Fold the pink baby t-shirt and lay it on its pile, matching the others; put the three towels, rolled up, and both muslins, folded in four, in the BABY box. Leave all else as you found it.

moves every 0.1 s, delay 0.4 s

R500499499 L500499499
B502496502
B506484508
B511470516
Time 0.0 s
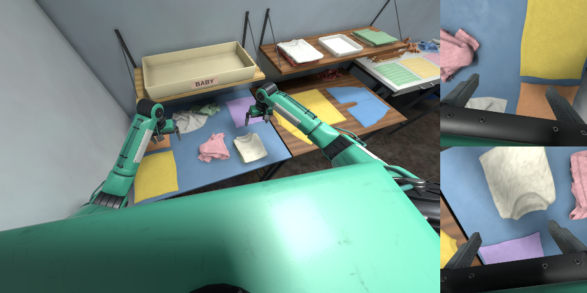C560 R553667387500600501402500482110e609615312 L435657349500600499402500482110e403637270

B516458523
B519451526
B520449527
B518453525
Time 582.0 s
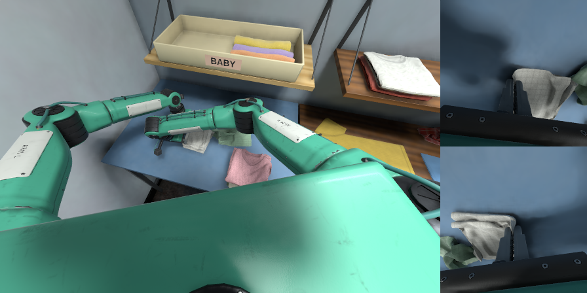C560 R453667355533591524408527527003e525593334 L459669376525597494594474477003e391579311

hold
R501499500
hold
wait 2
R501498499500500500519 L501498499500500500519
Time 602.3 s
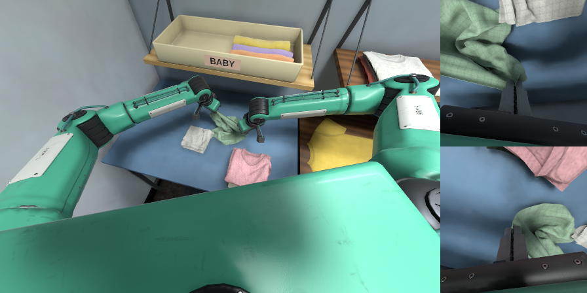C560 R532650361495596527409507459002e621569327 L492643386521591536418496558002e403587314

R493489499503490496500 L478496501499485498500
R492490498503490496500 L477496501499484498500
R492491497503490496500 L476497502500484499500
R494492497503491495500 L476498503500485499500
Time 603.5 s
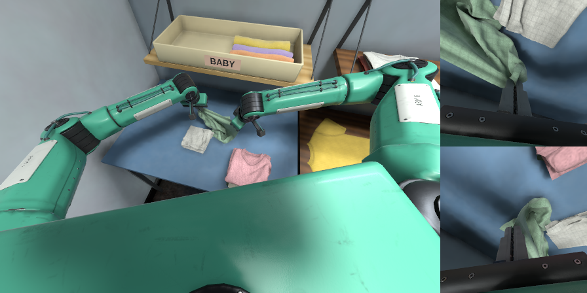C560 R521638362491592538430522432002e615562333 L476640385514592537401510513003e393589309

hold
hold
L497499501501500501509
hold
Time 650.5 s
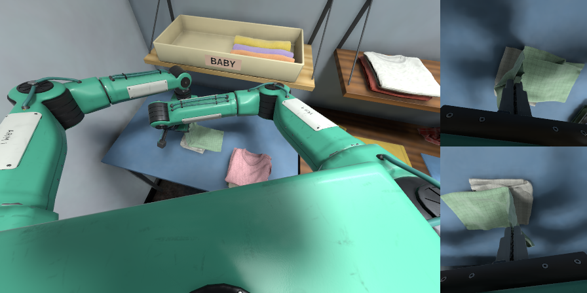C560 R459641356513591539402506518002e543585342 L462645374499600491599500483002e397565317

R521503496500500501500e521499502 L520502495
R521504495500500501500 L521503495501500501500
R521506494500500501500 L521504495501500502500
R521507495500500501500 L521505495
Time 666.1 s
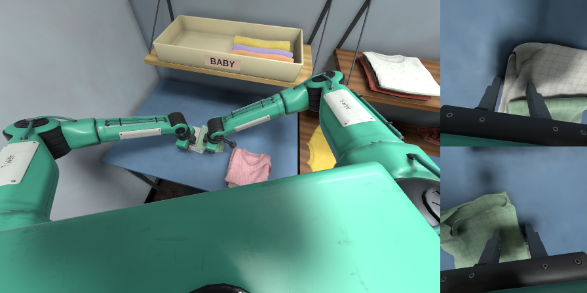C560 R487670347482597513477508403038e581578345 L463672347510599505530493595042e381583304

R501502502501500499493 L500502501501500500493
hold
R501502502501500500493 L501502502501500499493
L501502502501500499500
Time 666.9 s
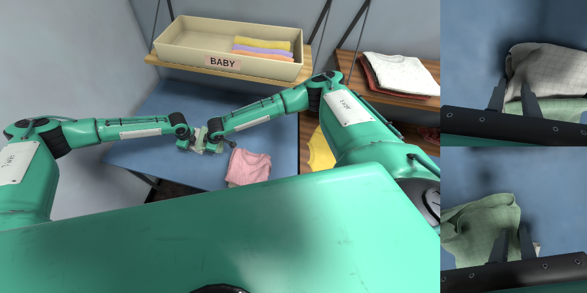C560 R487670347482598512477508403018e581578345 L463672347510599504530493595026e381583304

R501503499500501500497 L500501499500500499496
L500501499
L500502499500500500497
hold
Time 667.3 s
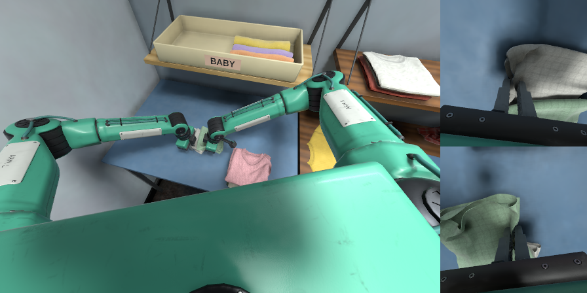C560 R487670347481597512478508403005e581578345 L463672347510599505530493595013e381583304

L501502499500500500497
R501503499500500500504
hold
L500502498
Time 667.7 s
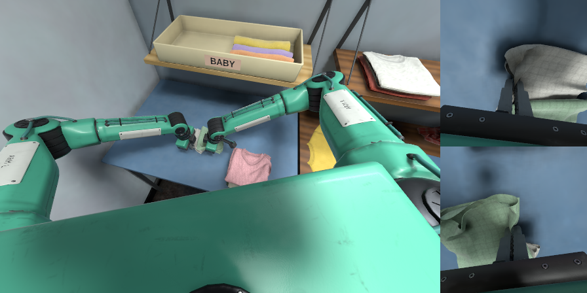C560 R487670347481597513477508403002e581578345 L463672347510599505530492595005e381583304

hold
L500502498499500500504
hold
hold
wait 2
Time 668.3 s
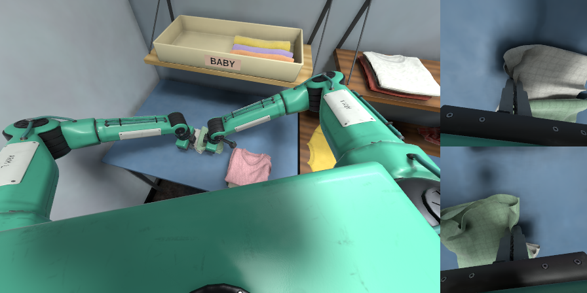C560 R487670347481597513477508403003e581578345 L463672348510599505530492595003e381583304

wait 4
R502497500501500499500 L501496499502500500500
R502492501503501498500 L501489500503500499500
R500487501504501498500e496491503 L501485501504499499500
R500485500505501499500e496490503 L501484501504499499500
R501486500505501499500 L501484501504499499500
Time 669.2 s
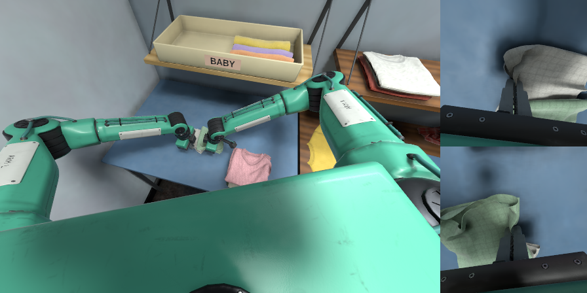C560 R487670347481597513477509403003e581578345 L463671347511599505530492595003e381583304

R501487501504501499500 L501484501504500499500
R501486501504501499500 L501484502505499498500
R500487501504501499500 L501486501504499498500
R500492500503501499500 L500491500
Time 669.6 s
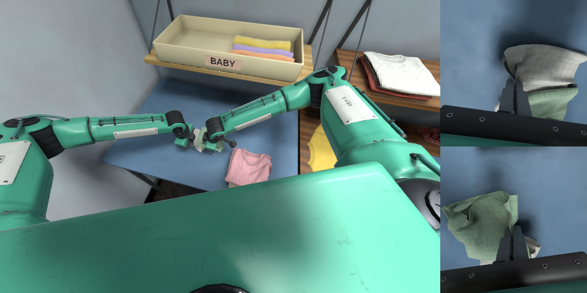C560 R487665347483597518476514404003e581574345 L463666348512599510529487595003e378580303

L500496500501500500500
hold
L501500499
hold
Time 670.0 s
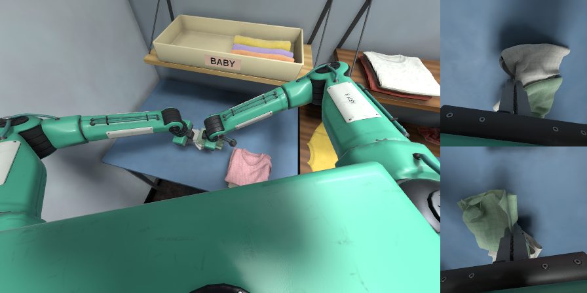C560 R487659348485596525475521406003e580572346 L464659349514598517528480594003e376578301

hold
hold
L501500499
hold
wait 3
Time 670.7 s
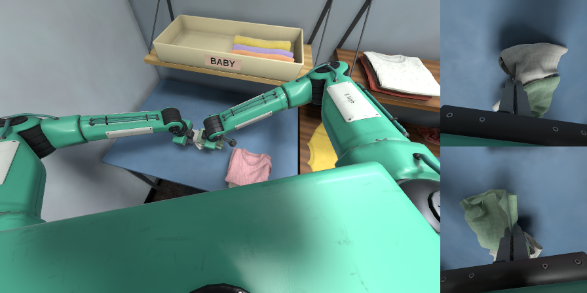C560 R487659348486596526475522406003e580571346 L464659349514597517527479594003e375578301

hold
R501490502503500499500 L501489502503500499500
R501481505507501498500 L501479505507500498500
R500477505508501498500 L500474506508500498500e494488498
R499478504508501498500 L500474506508499498500
R499477506507501498500e494486503 L501475506507499498500
R500478506507501498500e493484503 L500476506507500498500
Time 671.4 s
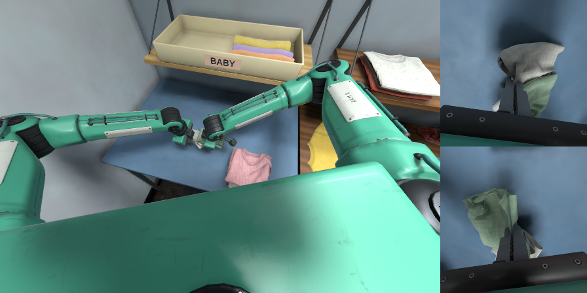C560 R487657349487595529475525406003e580570346 L464656350515597520527476593003e375577301

R500478506507500498500 L499476507507500498500
R499478505506500498500 L499476506506500498500
R498477506506501498500 L499476506506500499500
R498478506506501498500 L499476506506500499500
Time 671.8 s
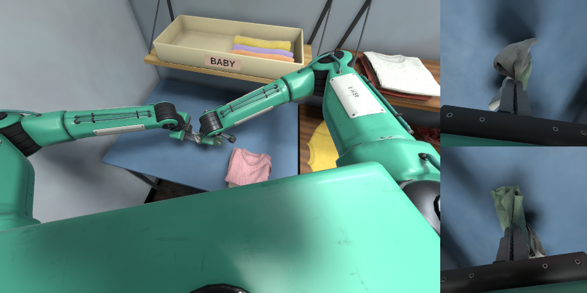C560 R487647352490591539474536410002e578565347 L464646353518593531526465590003e372573299

R498478506506501499500 L498477506506499498500
R498477506506501499500 L497476507506499498500
R497477506505500498500 L497477506505500499500
R497479505505500498500e494486501 L498479506504500499500
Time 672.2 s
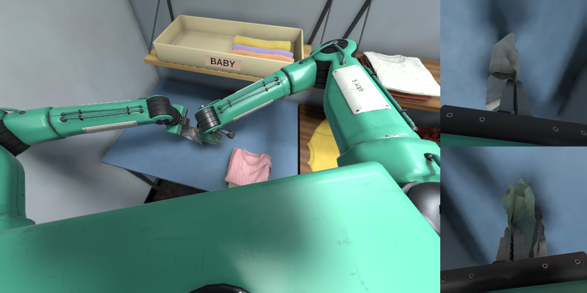C560 R486638355493588548474545414002e576559348 L463636356520590540525456586003e369569298

R499487504e495491500 L499486503503500499500
Re499496500 Le500497500
R501499499
hold
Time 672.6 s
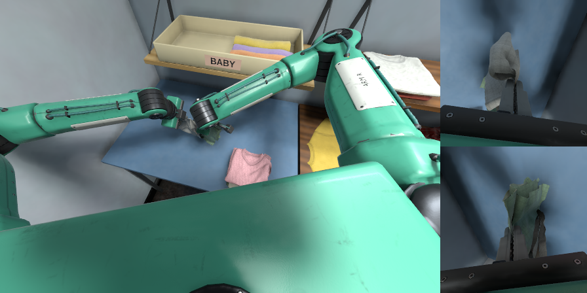C560 R485628357495584555475552418002e573553349 L462626359522586547523449583003e366566296

L501500499
hold
hold
L501498500
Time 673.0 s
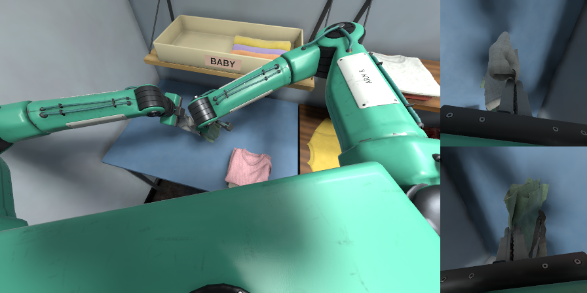C560 R485626358496583556475553419002e572550349 L462624360522585548523447582003e366564295

hold
hold
hold
hold
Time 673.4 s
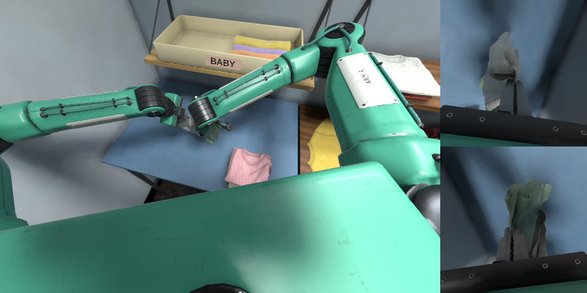C560 R485626358496583556475553419002e572550349 L462624360522585548523447582003e366564295

hold
hold
hold
hold
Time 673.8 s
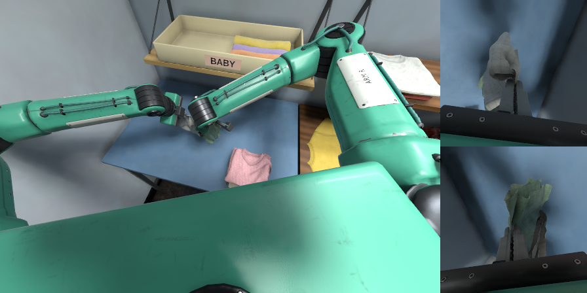C560 R485626358496583556475553419002e572550349 L462623360522585548523447582003e366564295

hold
R500496499e501498500 L501496499e501497501
R500490499e501492500 L501491499e501491501
R501484499e501486500 L501484499e501485501
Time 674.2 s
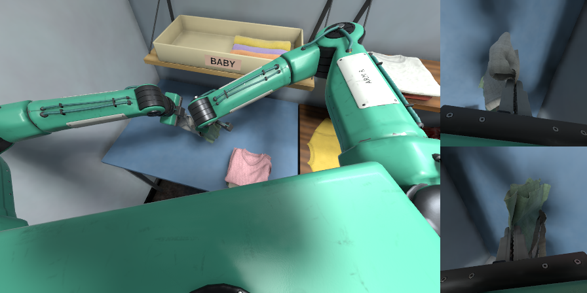C560 R485626358496583556475553419002e572550349 L462623360522585548523447582003e366564295

R501479499e501482500 L501479499e501482501
R501475499e501479500 L501475499e500479500
R501474499e501477500 L500474499e500478500
R500475499e501477500 L500474499e500477500
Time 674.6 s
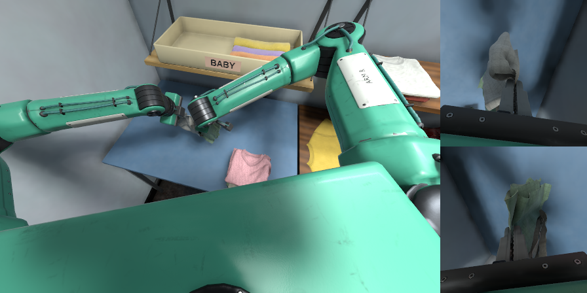C560 R485626358496583556475553419002e572551349 L462623360522585548523447582003e366564295

R500478499e500480500 L501478499e501479501
R501479499e500480500 L501479499e501480501
R501479499e500480500 L500479499e501480501
R501482499e500483500 L500482499e500483500
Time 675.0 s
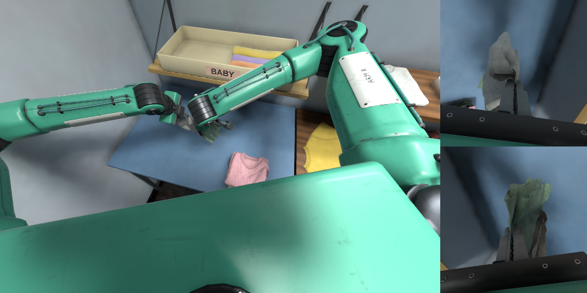C560 R485624358496583556475554419002e573551349 L462622360522585548523447582003e366564295

R500481499e500483500 L501481499e500483500
R500480499e500481500 L501479499e501481501
R501483499e500484500 L501482499e501483501
R501482499e501484500 L501482499e501483501
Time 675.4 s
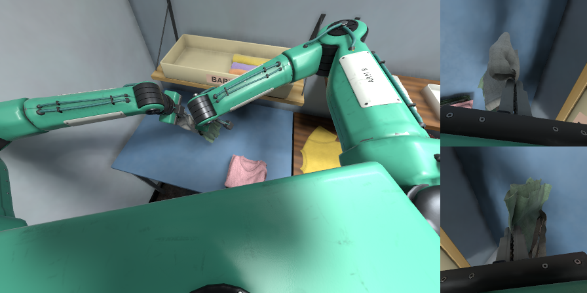C560 R485624358496583556475553419002e573550349 L462621360522585548523447582003e366563295

R501481499e500483500 L501482499e501483501
R501482499e500483500 L501482498e501484500
R501481499e500482500 L500480499e501482500
R500479499e500480500 L500479499e500479500
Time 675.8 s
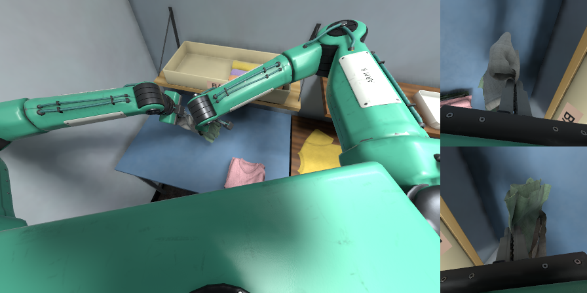C560 R485624358496583556475553419002e573550349 L462622360522585548523447582003e366564295

R500482498e499482500 L501483499e501481501
R501488498e499487500 L501488499e501487501
R501494499e500494500 Le502495501
hold
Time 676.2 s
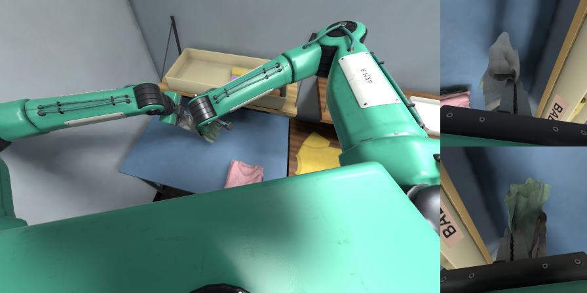C560 R485624358496583556475554419002e573551349 L462622360522585548523447582003e366564295

L501498499
hold
hold
hold
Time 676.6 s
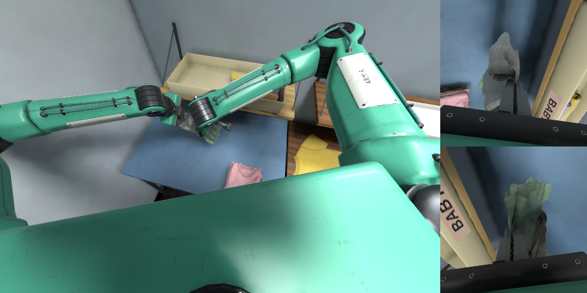C560 R485626358496583556475553419002e572551349 L462624360522585548523447582003e366564295

hold
hold
R499485502501500500500 L499486502501500500500
R497471506503500500500 L497473505503500500500
